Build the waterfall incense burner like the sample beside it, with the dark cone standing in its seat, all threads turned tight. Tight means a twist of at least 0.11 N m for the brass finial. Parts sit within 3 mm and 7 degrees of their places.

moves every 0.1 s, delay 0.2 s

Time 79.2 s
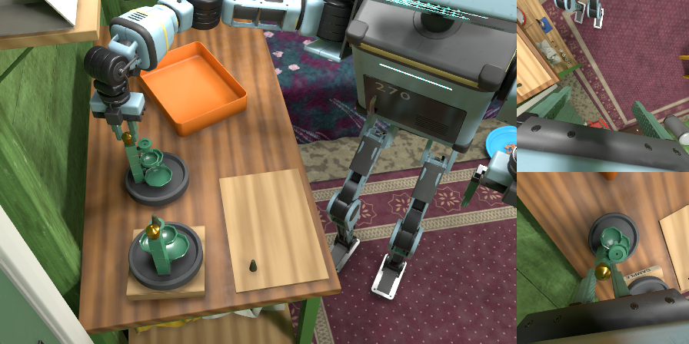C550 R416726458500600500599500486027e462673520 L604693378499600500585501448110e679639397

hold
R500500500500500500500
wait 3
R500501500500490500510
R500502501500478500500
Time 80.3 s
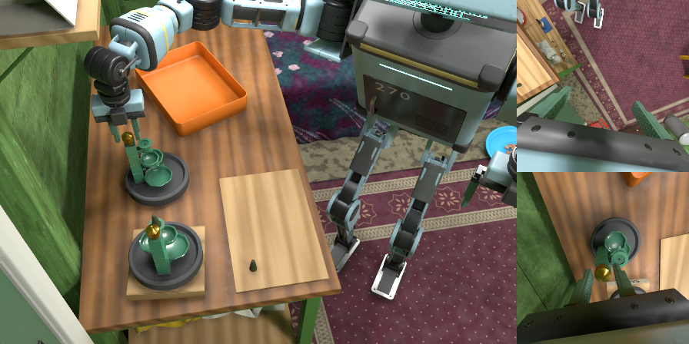C550 R416726459500600500593500537037e462674521 L604693378499600500585501448110e679639397

R500500500500443500500e500500499
R500500500500443500500
R500499499500444500500
R500500500500444500500
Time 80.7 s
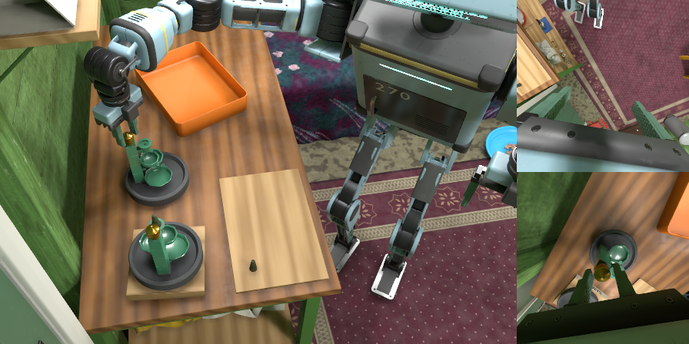C550 R416726459500600500524500597037e462675520 L604693378499600500585501448110e679639397

R500499500499443500500e500499501
R499499500499444500500
R500499500500444500500
R500500500500443500500
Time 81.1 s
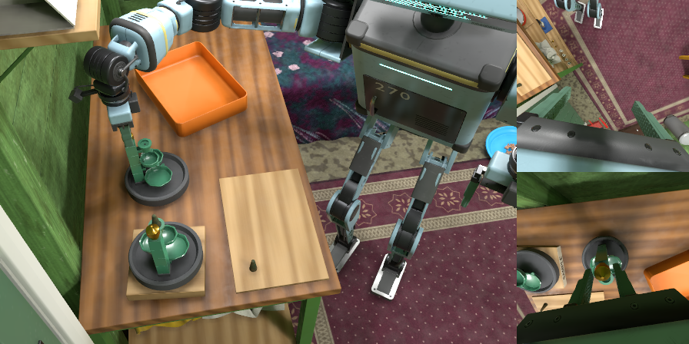C550 R416726459500600500452500588037e462675521 L604693378499600500585501448110e679639397

R500500500500443500500
R500500500500444500500e501500501
R500500500499444500500
R500500499499444500500
